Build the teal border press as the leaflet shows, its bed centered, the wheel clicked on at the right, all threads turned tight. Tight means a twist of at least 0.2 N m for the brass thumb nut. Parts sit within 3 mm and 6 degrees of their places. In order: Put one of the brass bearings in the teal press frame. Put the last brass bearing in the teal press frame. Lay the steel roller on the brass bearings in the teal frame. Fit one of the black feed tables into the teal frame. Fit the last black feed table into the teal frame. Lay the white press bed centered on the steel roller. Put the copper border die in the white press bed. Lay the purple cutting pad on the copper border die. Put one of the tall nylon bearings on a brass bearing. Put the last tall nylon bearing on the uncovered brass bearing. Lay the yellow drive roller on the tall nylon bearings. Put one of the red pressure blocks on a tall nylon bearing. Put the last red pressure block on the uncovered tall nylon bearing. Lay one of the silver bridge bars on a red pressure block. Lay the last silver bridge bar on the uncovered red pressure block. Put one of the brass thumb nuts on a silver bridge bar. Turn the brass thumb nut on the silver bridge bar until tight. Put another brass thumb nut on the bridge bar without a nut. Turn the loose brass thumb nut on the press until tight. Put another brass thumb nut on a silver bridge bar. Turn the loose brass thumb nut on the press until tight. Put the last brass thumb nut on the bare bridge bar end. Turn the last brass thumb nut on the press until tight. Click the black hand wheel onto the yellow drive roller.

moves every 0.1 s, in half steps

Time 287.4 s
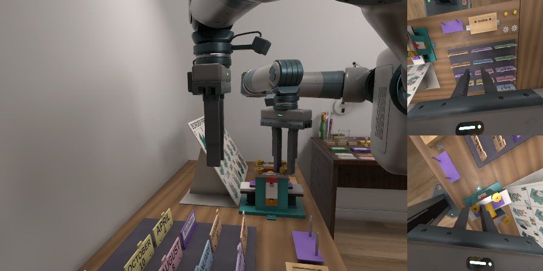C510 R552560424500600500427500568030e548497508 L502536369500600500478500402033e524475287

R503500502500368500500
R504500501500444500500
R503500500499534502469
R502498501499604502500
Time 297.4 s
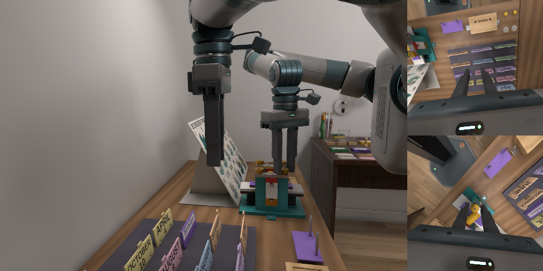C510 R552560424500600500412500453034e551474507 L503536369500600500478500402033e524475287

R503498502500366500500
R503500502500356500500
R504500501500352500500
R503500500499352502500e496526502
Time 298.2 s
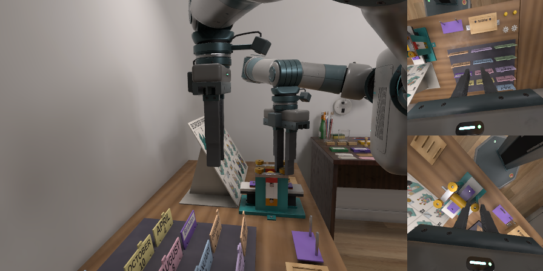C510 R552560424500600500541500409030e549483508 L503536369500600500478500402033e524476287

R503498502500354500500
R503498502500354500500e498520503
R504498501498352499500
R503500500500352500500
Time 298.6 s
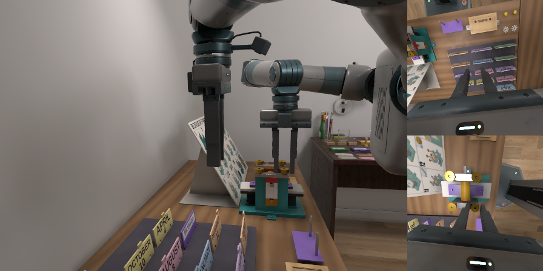C510 R552560424500600501595500469030e549487508 L503536369500600500478500402033e524476287

R502498501500352500500
R502498501500352500500
R502498501500352500500
R502500501500352500500e498520503
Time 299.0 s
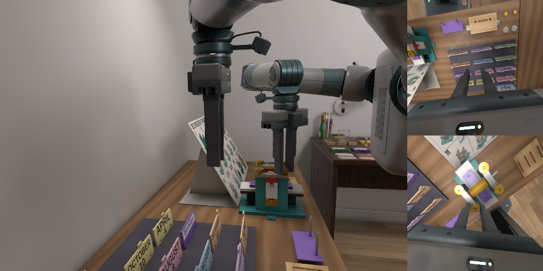C510 R552560424500600500581500558030e549491508 L503536369500600500478500402033e524476287

R503498500500352500500
R504498501500352500500
R504498501500352500500
R503500502500354500500
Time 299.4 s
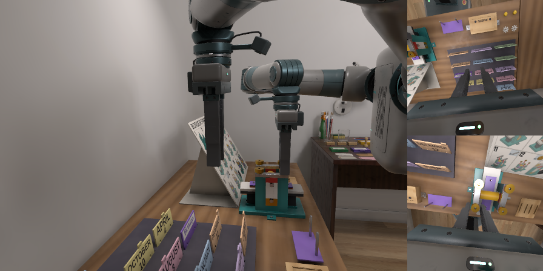C510 R552560424500600500512500599030e548494508 L503536369500600500478500402033e524475287

R502500501500354500500
R502500501500352500500e500514497
R503498500500352500500
R503498500500352500500
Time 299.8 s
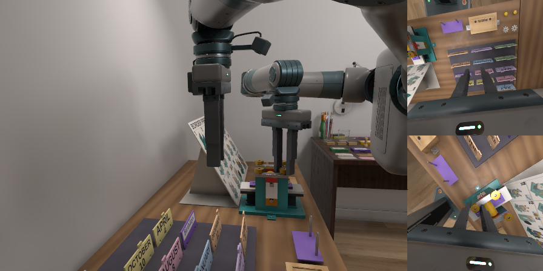C510 R552561424500600500443500582030e548497508 L503536369500600500478500402033e524476287

R503496500500352500500
R503498502500402500500
R503498502500490500500
R503500502499574502469
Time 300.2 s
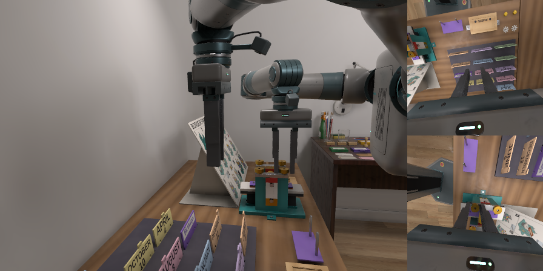C510 R552560424500600500404500527030e548499508 L502536369500600500478500402033e524476287

R502498501499622502500e502484504
R502498501500642500500
R502498501500646500500
R503498500500648500500
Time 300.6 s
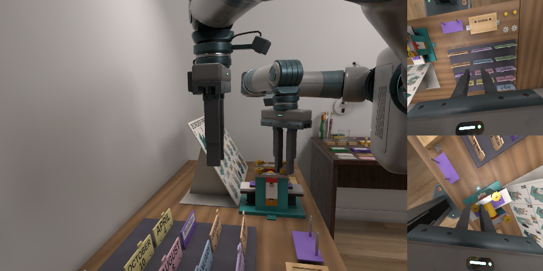C510 R552560424500600500446500584024e548496509 L503536369500600500478500402033e524475287

R503498500500648500500
R503498500500648500500e502480501
R503498500500648500500
R503498500500648500500
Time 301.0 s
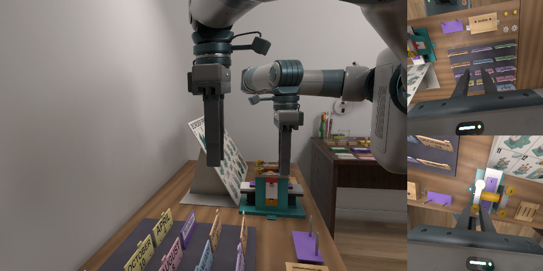C510 R552560424500600500526500597024e548494509 L503536369500600500478500402033e524475287

R503498500500648500500
R503498500500648500500
R503498500500648500500e503478500
R503498500500648500500
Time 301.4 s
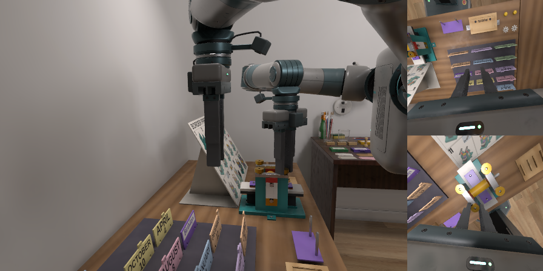C510 R552560424500600500584500555024e549491509 L503536369500600500478500402033e524475287

R503498500500648500500
R503498500500648500500
R503498500500648500500
R503498500500648500500
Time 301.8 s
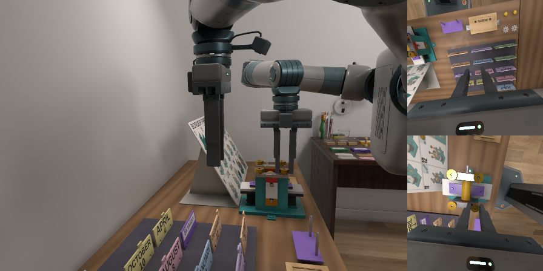C510 R552560424500600500594500465024e549487508 L503536369500600500478500402033e524476287

R501498498500648500500e503476500
R501498498500648500500
R501498498500648500500
R501498498499648502500
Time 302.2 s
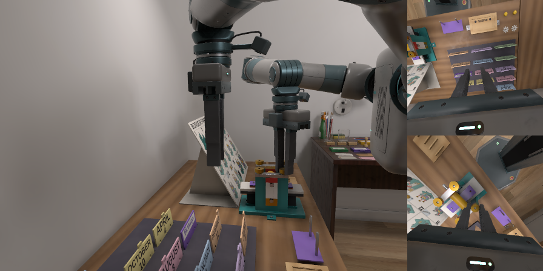C510 R552560424501600500537500407024e550483508 L503536369500600500478500402033e524475287

R501498498499648502500e506472499
R501498498499648502500
R501498498500648500500
R500498500500648500500
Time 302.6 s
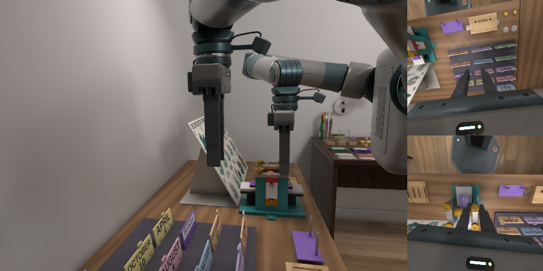C510 R552560424501600500456500410024e550479508 L503536369500600500478500402033e524475287

R500498500500648500500
R502498501500622500500
R502498501500578500500
hold
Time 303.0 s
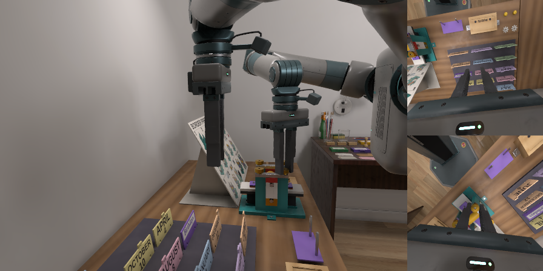C510 R552561424500600500408500460024e551475507 L503536369500600500478500402033e524475287

hold
hold
hold
R502496501500454500510
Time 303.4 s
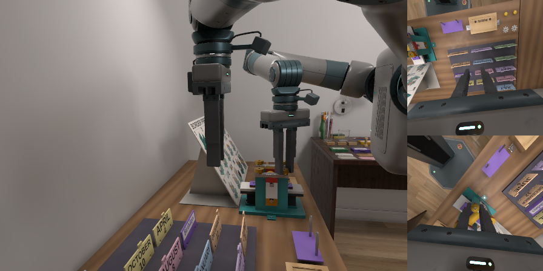C510 R552561424500600500407500465024e551475507 L503536369500600500478500402033e524475287

R502496501500408500506e497514500
R503498500500372500500
R504500501500360500500
R503500500500356500500
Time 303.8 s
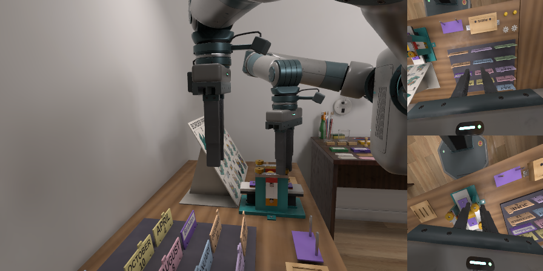C510 R552560424501600500442500419030e551478508 L502536369500600500478500402033e524475287

R502498501499354502500
R502498501499354502500
R503498502500354500500e497524505
R504498501500354500500
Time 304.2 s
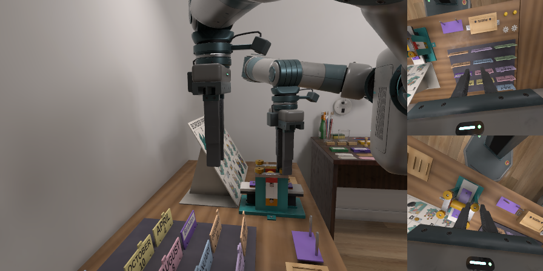C510 R552560424500600500520500402030e550483508 L503536369500600500478500402033e524475287

R504500501500354500500
R503500500500352500500
R502498501499352502500
R502498501500354500500e497522505
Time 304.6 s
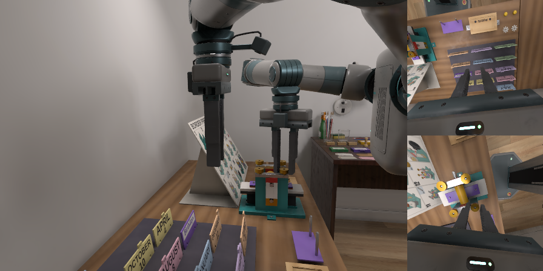C510 R552560424500600500580500440030e549487508 L503536369500600500478500402033e524476287

R503498502500354500500
R503498502500354500500
R503500500500354500500
R503500500500354500500
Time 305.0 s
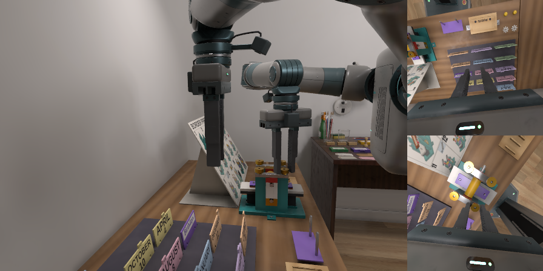C510 R552560424500600500596500528030e549490509 L503536369500600500478500402033e524475287

R502500501500354500500e498516499
R502498501500352500500
R502498501500352500500
R502498501500354500500
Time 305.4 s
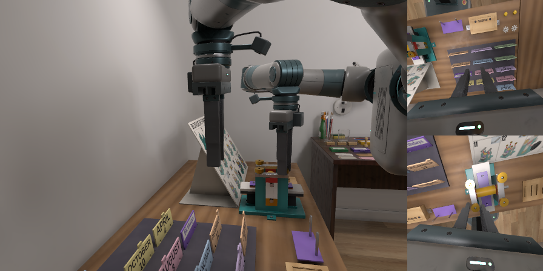C510 R552560424500600500553500585030e548493508 L503536369500600500478500402033e524476287

R503498502500354500500
R503498502500354500500
R504498501500368500500
R503498500500444500500e499506502
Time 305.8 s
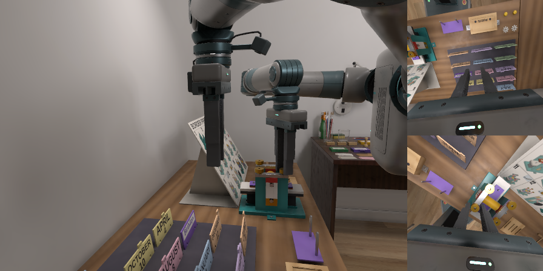C510 R552560424500600500466500594030e548496509 L503536369500600500478500402033e524476287

R503500500500532500470
R502500501500600500500
R503500500500630500500
R503500500500640500500e502482504
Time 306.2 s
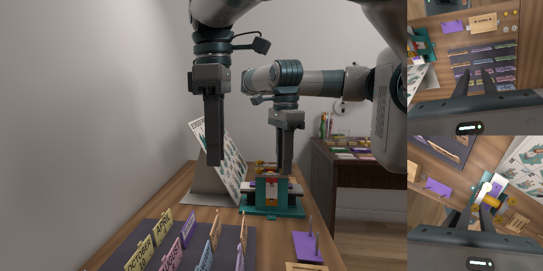C510 R552560424500600500487500599024e548495509 L503536369500600500478500402033e524475287

R503500500500642500500
R503500500500644500500
R503500500500644500500
R503500500500644500500
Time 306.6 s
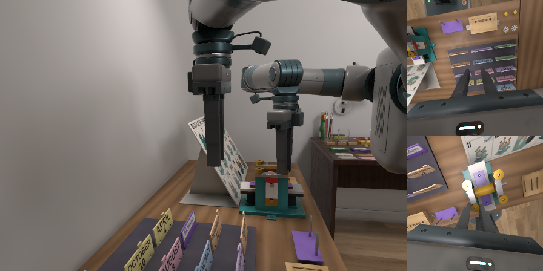C510 R552560424500600500570500572024e548492509 L503536369500600500478500402033e524475287

R503500500500644500500e503480500
R503498500500644500500
R503498500500644500500
R503498500500644500500
